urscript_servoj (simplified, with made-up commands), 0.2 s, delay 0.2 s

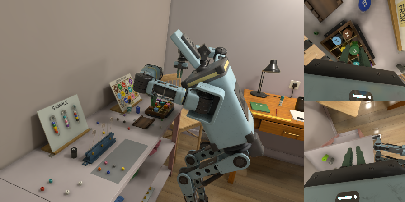R joints 38 113 7 121 115 -88 122, 380 -424 183, 1 -1 -100, -100 2 -1, 13. L joints 132 10 -92 99 -82 88 134, 446 -25 90, 0 0 -100, 70 -71 0, 28. Torso joints 302. Base. Camera -43 1348 677, 32 -87 -38, -92 -37 8
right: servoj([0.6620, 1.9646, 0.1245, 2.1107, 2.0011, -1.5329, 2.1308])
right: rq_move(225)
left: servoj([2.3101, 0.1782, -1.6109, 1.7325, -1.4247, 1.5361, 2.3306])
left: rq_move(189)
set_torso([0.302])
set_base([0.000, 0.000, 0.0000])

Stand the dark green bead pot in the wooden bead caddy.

left: servoj([2.2641, 0.1770, -1.6487, 1.7403, -1.4771, 1.4976, 2.3373])
left: rq_move(203)
